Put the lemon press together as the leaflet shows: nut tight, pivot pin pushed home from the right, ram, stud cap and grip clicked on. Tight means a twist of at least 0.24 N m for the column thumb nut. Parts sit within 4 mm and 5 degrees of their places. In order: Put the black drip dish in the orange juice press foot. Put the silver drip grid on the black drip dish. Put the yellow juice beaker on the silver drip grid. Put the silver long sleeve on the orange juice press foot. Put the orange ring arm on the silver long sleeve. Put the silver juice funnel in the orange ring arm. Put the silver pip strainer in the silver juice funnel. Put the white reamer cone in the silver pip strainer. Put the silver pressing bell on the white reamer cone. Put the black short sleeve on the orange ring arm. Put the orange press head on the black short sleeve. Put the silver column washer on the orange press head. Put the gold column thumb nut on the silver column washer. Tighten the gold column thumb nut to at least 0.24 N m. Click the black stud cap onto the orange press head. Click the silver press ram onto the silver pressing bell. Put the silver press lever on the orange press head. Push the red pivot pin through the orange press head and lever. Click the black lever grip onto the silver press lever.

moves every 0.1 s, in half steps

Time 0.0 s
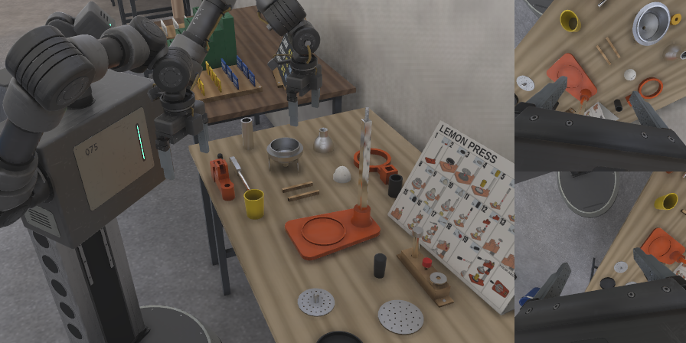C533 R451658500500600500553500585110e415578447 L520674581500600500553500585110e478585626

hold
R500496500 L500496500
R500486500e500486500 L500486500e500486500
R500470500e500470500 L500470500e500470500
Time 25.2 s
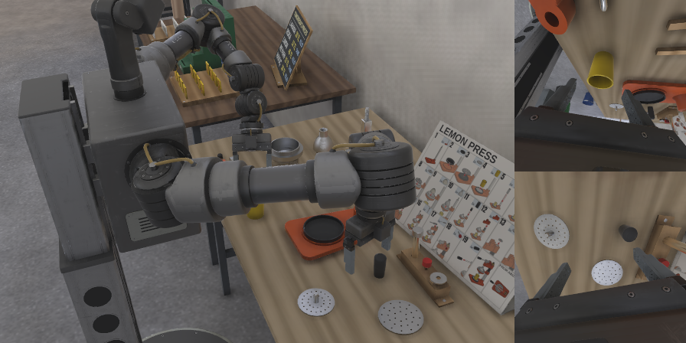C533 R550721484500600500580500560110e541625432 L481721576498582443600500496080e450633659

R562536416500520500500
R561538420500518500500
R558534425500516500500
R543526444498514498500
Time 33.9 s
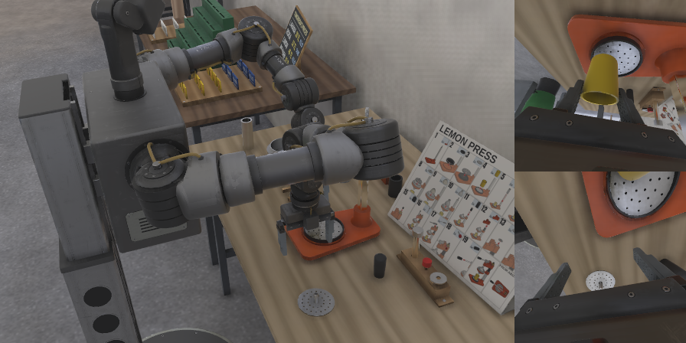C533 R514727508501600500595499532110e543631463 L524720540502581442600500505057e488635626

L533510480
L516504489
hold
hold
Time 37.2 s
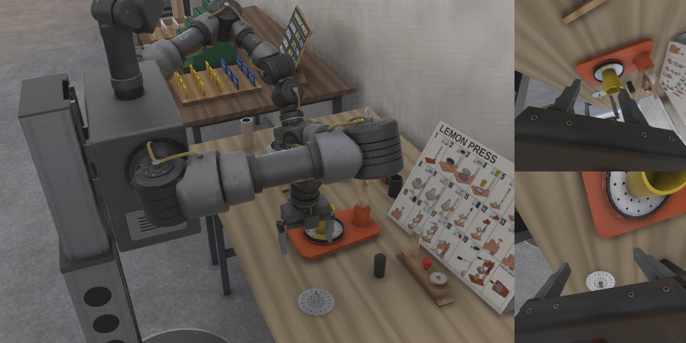C533 R514727509501600500595499532110e543631463 L515711572514580442591466476066e465626649

L466490571503524473500e424496550
L466488573503524473500e419508549
L466486573505526473500e415512548
L466488573505526473500e418510539
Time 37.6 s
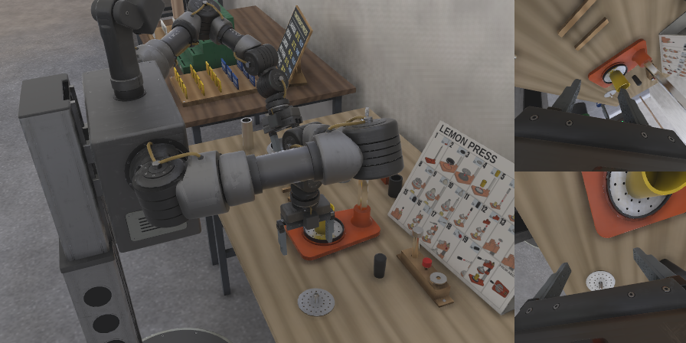C533 R514727509501600500595499532110e543631463 L508709588520578441576450459066e448627660

L466488571505524473500
L466488571505524473500e414514531
L466488571507524472500e413520527
L466488571507524472500e418514521
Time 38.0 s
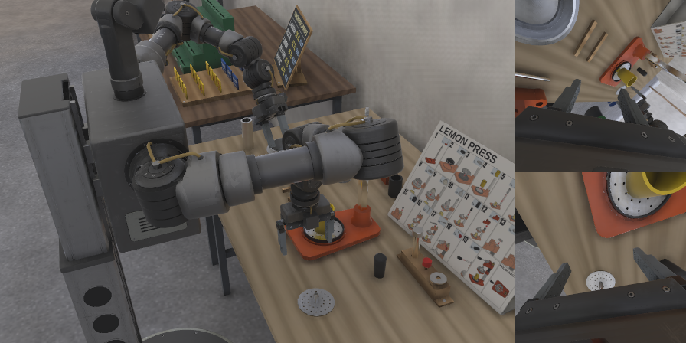C533 R514727509501600500595499532110e543631463 L501706603525576440557438445066e430630666

L466488571507524472500e420508516
L468488571509522472500
L466488571509522472500
L466488571509524472500
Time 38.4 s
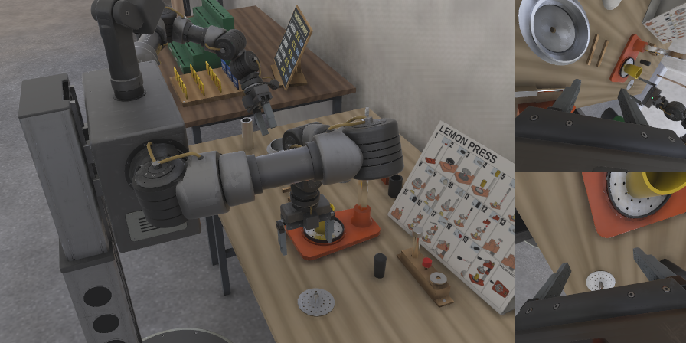C533 R514727509501600500595499532110e543631463 L494703618531574440533433434066e413632669

L466488571509524472500
L468488571509522472500
L468488571509522472500
L466488571512522474500
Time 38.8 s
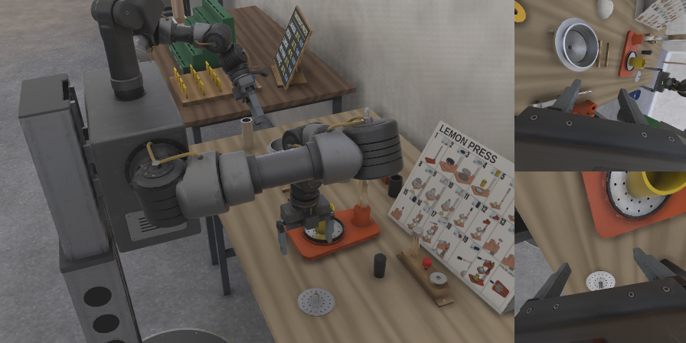C533 R514727509501600500595499532110e543631463 L487701633536571440507433426066e400636669

L466488573512522474500
L466486573511522472500
L466488571513522471500
L466488571513522471500
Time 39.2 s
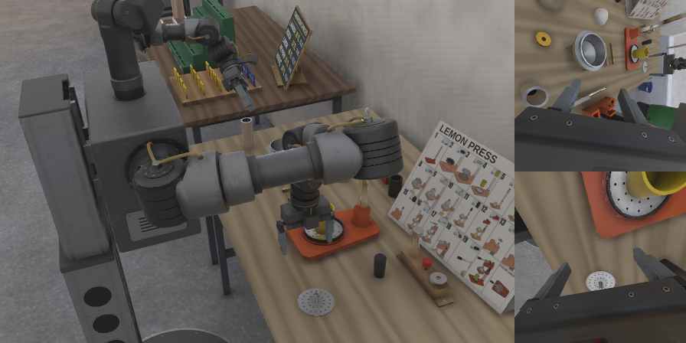C533 R514727509501600500595499532110e543631463 L479698648541568440483441421066e392639668

L468488571513522471500
L469492568514520473500
L471500564514520473500
L474512557516520473500
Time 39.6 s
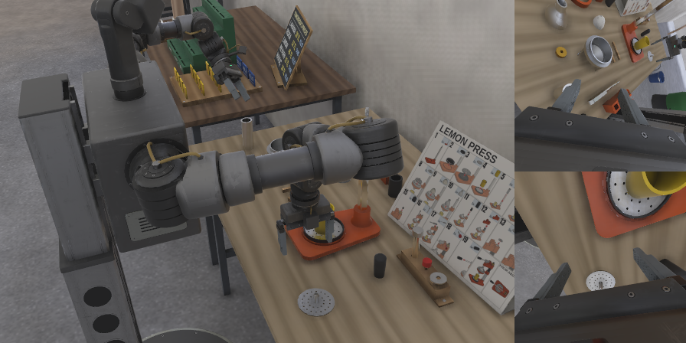C533 R514727509501600500595499532110e543631463 L473697662546565439460454421066e389640667

L478524551515520471500
L483536542515520471500
L484548535516520473500
L486560527516520473500
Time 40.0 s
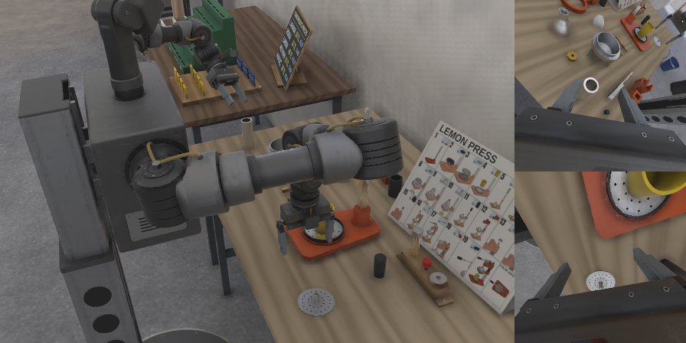C533 R514727509501600500595499532110e543631463 L469706671550562439441473424066e390641667

L492568522515518471500
L493574517517516471500
L493574516517516473500
L494558511513512479500
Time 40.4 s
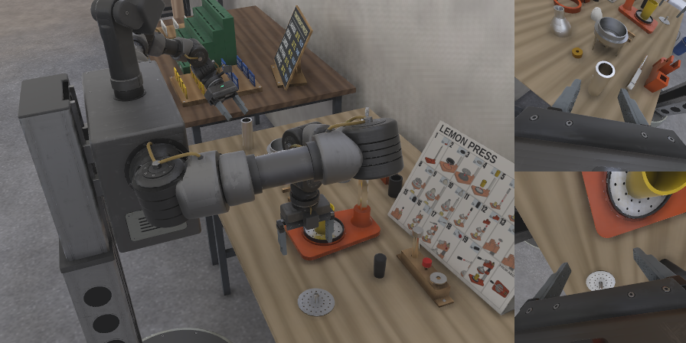C533 R514727509501600500595499532110e543631463 L468721674554558439428495431066e392643668

L497540509510508486500
L499520504505504493500
hold
hold
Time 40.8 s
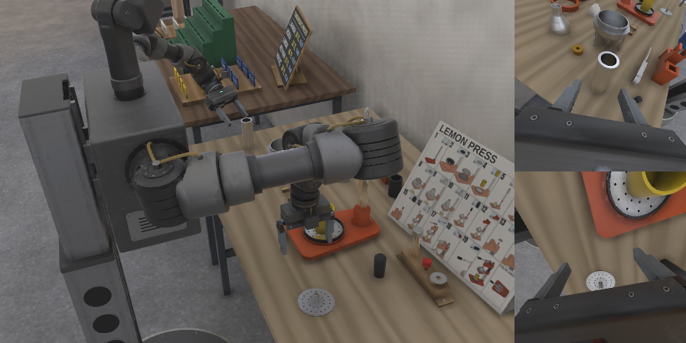C533 R514727509501600500595499532110e543631463 L467725675555557439426500433066e394645668

L505502485502498500500
L513508471
L522520464
L530530464
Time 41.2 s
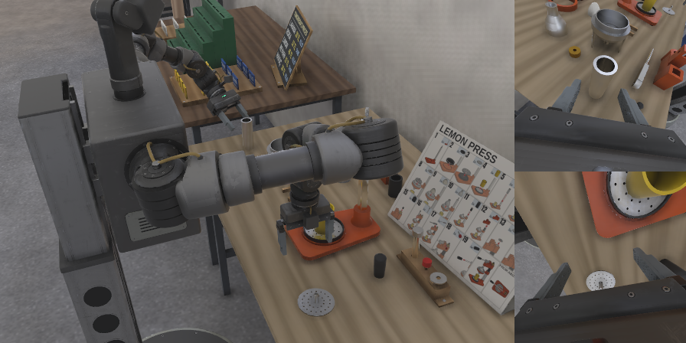C533 R514727509501600500595499532110e543631463 L471727670556558440427500432066e393645668

L533532466
L529528470
L520520478
L512512486
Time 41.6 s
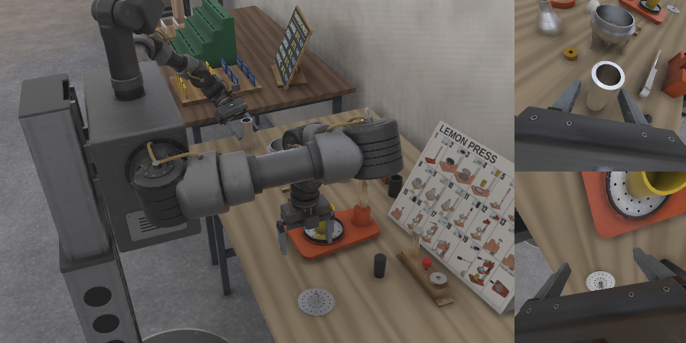C533 R514727509501600500595499532110e543631463 L476733664556558440427500432066e397647668

L505506493
hold
hold
L500500500500500500460
L500500500500500500460
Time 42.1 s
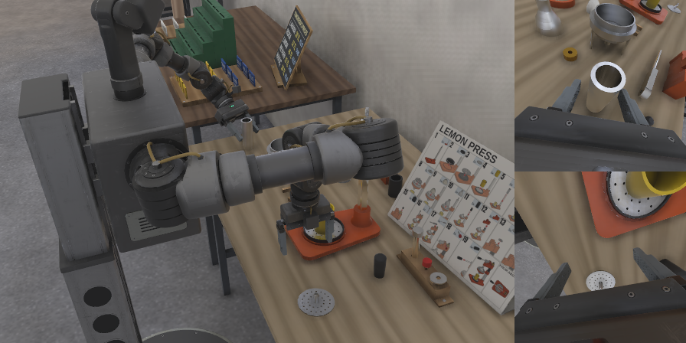C533 R514727509501600500595499532110e543631463 L477733664556558440427500432066e398648668

L500500500500500500460
L500498500500500500460
L500498498500500500460
L500498498500500500490
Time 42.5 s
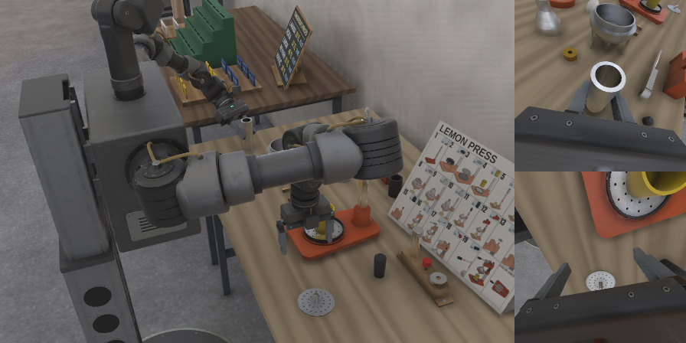C533 R514727509501600500595499532110e543631463 L477733663556558440427500432037e398648668

L500498500500500500490
L500490500500500500490
L500478500
L500464500
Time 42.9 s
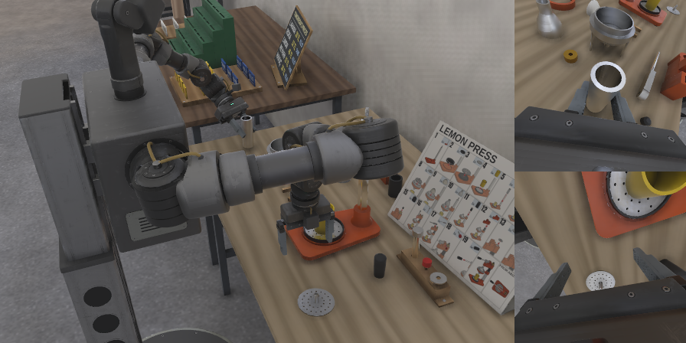C533 R514727509501600500595499532110e543631463 L477731664556558440427500432037e397647668

L500458500
L500470498
hold
L500498500
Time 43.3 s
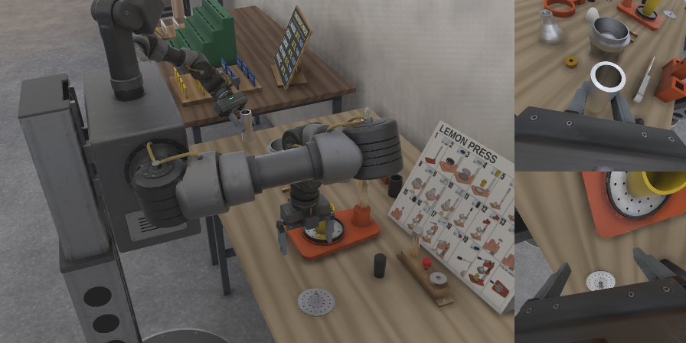C533 R514727509501600500595499532110e543631463 L476726663556558440427500432037e394645668

hold
L502498498
L506490489
L514482477
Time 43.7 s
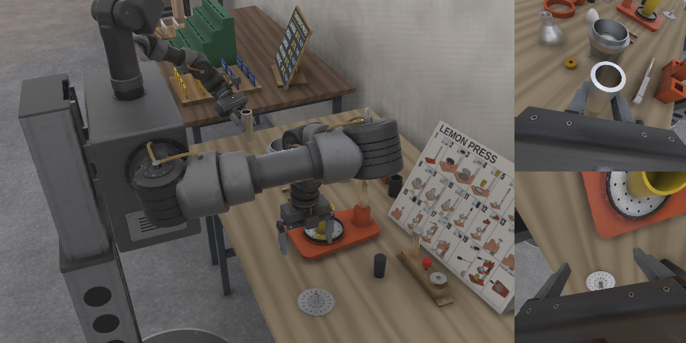C533 R514727509501600500595499532110e543631463 L477725662556558440427500432037e394645668

L527466459500502500500
L541452442
L549440430500502500500
L550438426500504500500
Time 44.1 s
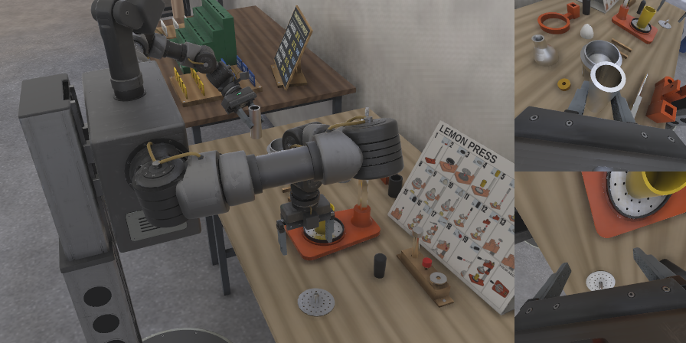C533 R514727509501600500595499532110e543631463 L486715650555558440426500433037e393644668

L552436424
L552438424500504500500
L552438424
L550438424498504500500
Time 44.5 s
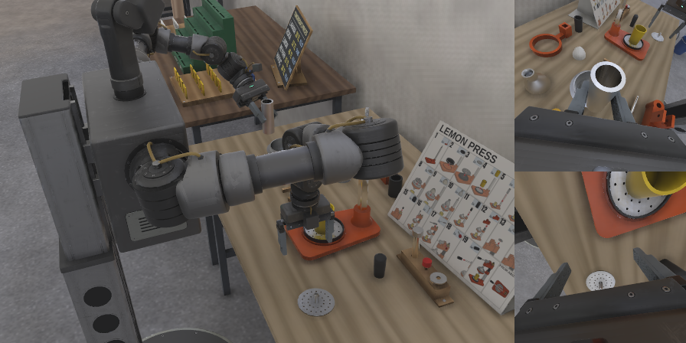C533 R514727509501600500595499532110e543631463 L497702634553558438424500435037e397641669

L550436424
L552438426500504498500
L552438426
L552438424500502500500e557472502
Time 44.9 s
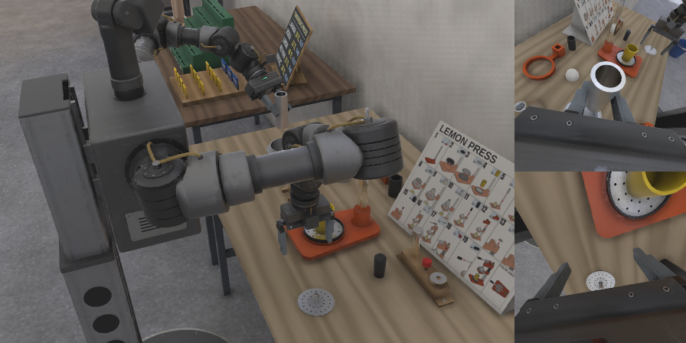C533 R514727509501600500595499532110e543631463 L508689618552558437423500436037e407638669

L552438424500502500500e564464497
L552436424500504498500e568468494
L550438424e569470490
L552438426500504500500
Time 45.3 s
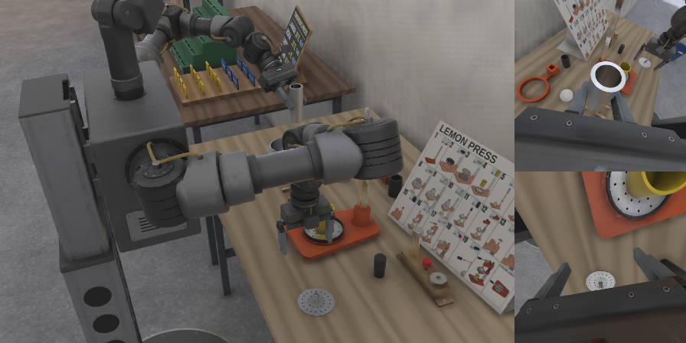C533 R514727509501600500595499532110e543631463 L518676602551558436421500438037e421631668

L552438426500504500500
L550438426
L552436424500502498500
L550438424
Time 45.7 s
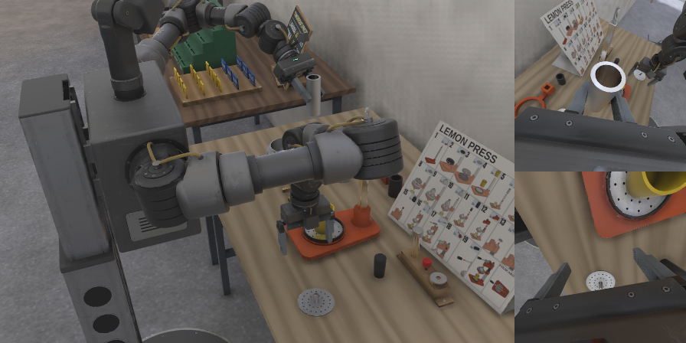C533 R514727509501600500595499532110e543631463 L529664587549558435420501440037e437624663

L550438424500504500500e573454463
L552438426e572452457
L552438426500504500500e571454451
L550438424e566458450
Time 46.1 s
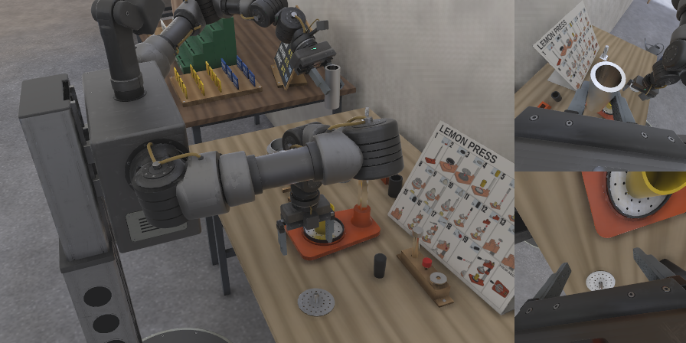C533 R514727509501600500595499532110e543631463 L540651571547558434418500442037e453614654

L550436424498502498500e563458444
L550438424498502498500
L552444424500504498500
L550456428
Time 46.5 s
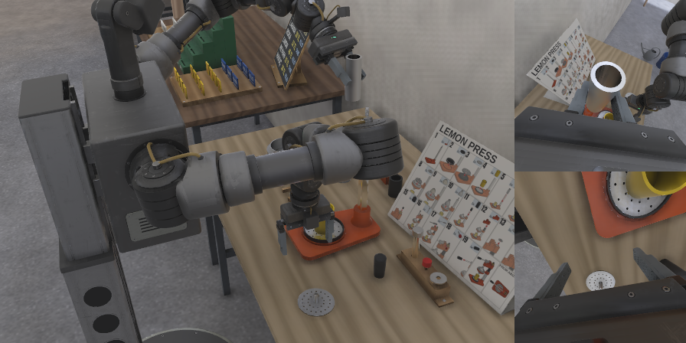C533 R514727509501600500595499532110e543631463 L551639555546557432417500444037e466606642

L543486435500502500500
L534512449
L519518472
hold
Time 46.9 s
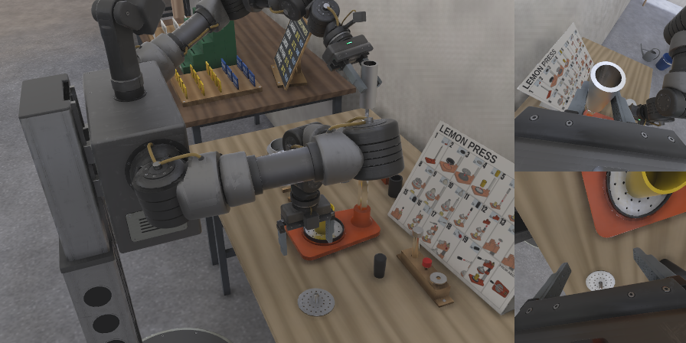C533 R515727508501600500595500532110e543631463 L557640546545558432417500445037e475605632

hold
hold
hold
hold
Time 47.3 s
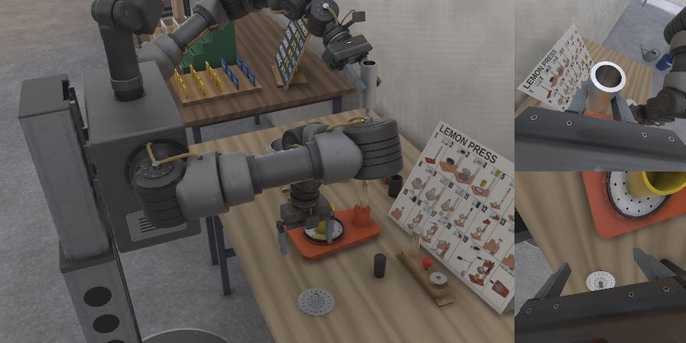C533 R514727509501600500595499532110e543631463 L557640546545557432417500445037e475605633

L500512500
L500526500
L500540500
L502548500500502500500
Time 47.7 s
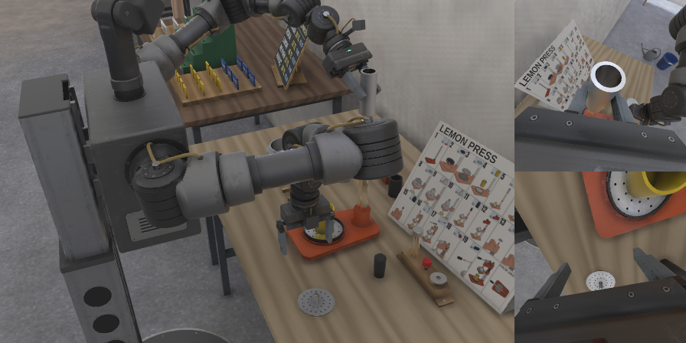C533 R514727509501600500595499532110e543631463 L557646546545557432417500445037e476608633

L502548500
L500548500
L498562500
L500588498e512550508
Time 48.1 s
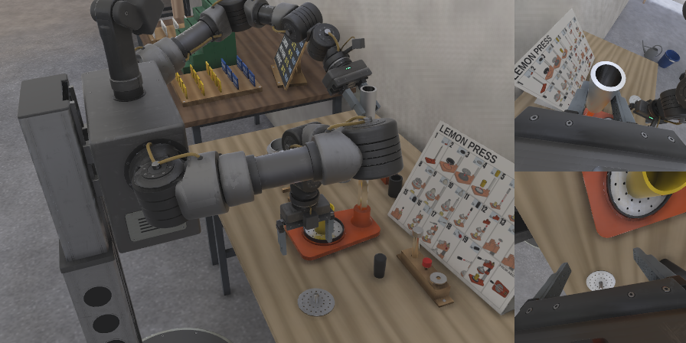C533 R514727509501600500595499532110e543631463 L557659546545558432416500445037e477615635

L502598500e510550508
L500598500
L500600500
L500602498
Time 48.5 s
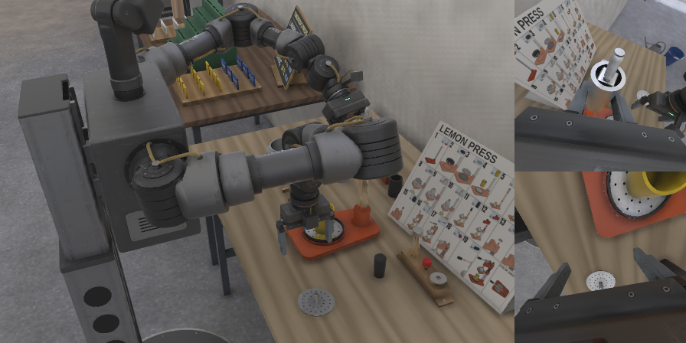C533 R514727509501600500595499532110e543631463 L557680546545557432416501445037e480627636

L502602500
L502600500
L502600500
L500600498
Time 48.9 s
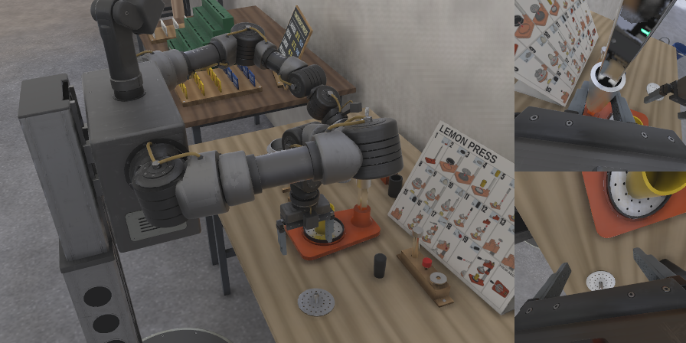C533 R514727509501600500595499532110e543631463 L557701546545557432416500445037e482641635

L500596500e506560489
L502586500e506550487
L500562498
L500536500
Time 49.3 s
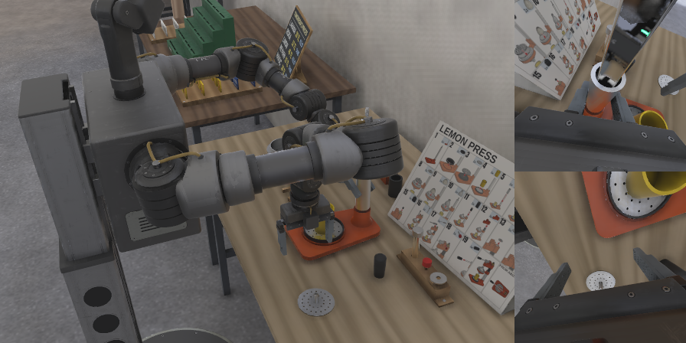C533 R514727509501600500595499532110e543631463 L557717546545557432416500445037e483652633

L500514500
hold
hold
L500502498500500500519
hold
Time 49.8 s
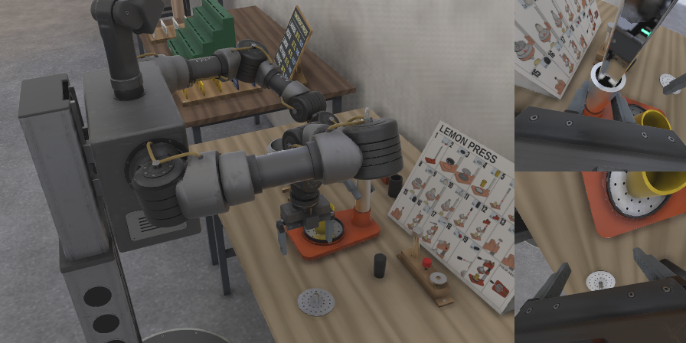C533 R514727509501600500595499532110e543631463 L557718546545557432416500445040e482653633

hold
hold
L498498502
L495492509
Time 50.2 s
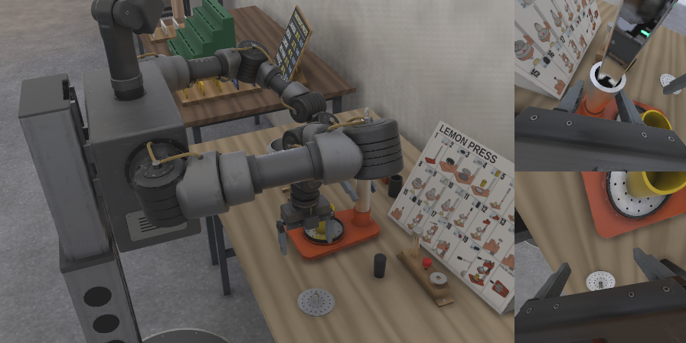C533 R514727509501600500595499532110e543631463 L557718546545557432416500445056e483653633

L491486516
L483476527
L475466541
L474458557502502502500
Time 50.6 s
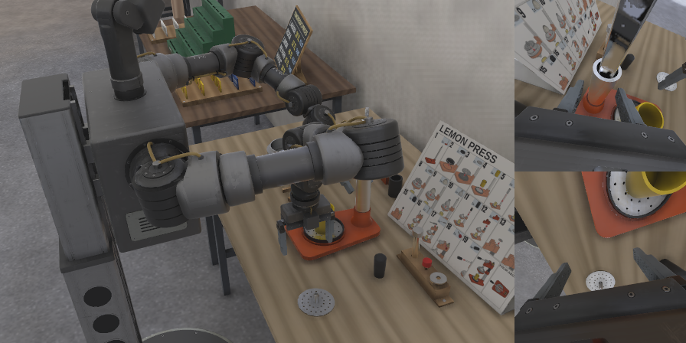C533 R515727509501600500595499532110e543631463 L554713552545557432416501445056e478650638

L476458571505502503500
L488470581507504503500
L499492586511506504500
L504524582513508506500
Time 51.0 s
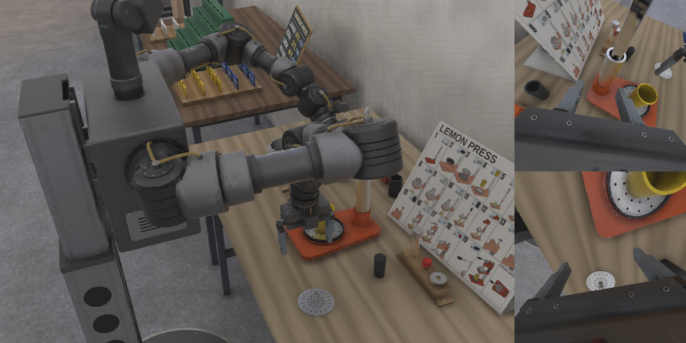C533 R514727509501600500595499532110e543631463 L551708568542562434415501447056e471642646

L505548572511508506500
L503552552509506505500
L502536532507502503500
L500516514
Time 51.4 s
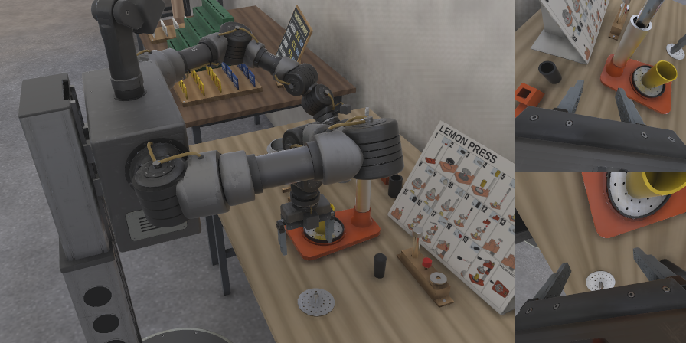C533 R515727509501600500595500532110e543631463 L552716580537567436413502451056e471644646

hold
L500498500500500500500
L500500500
hold
B501500500
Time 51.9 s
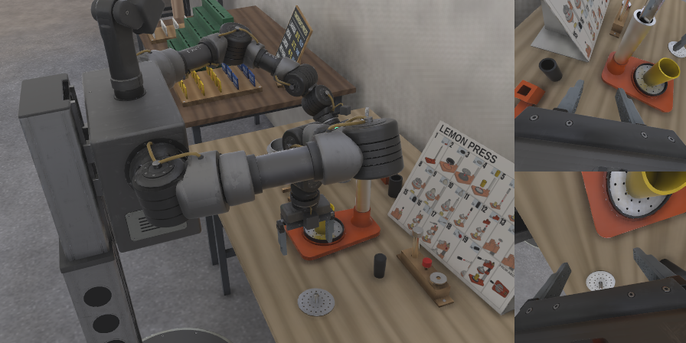C533 R514727509501600500595499532110e543631463 L552717580537568436413502451056e471644646

B510500495
B524500485
B538499476
B543499473
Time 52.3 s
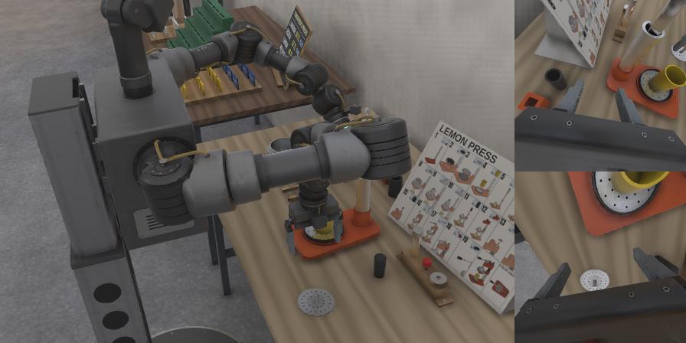C533 R522727507501600500596499528110e549631461 L562716578535567435411502454056e484644646

L508504499 B538499478
B523500487
hold
hold
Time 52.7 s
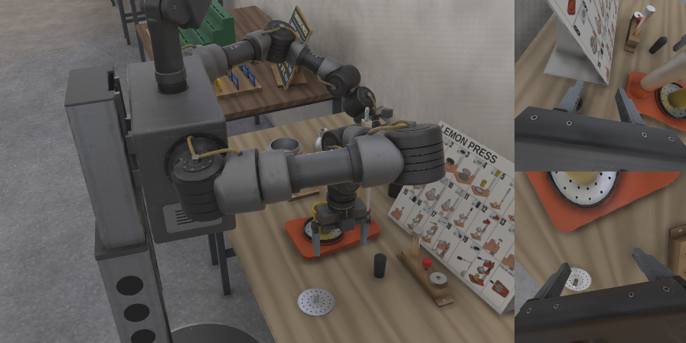C533 R535728506500600500597500524110e558631458 L578718574531568433409501458056e501644646

hold
hold
L508508501
hold
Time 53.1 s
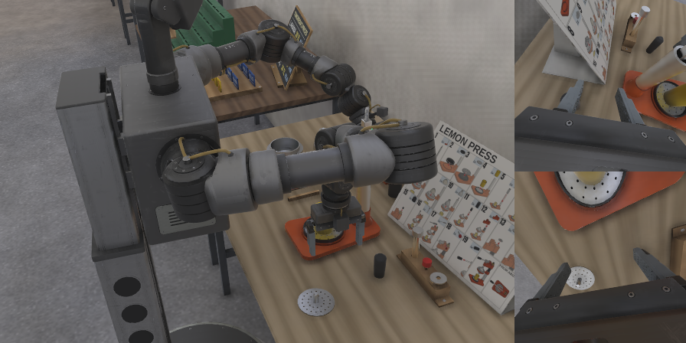C533 R533727506501600500597499524110e557631458 L576717574532568434409502458056e500644646

hold
hold
hold
hold
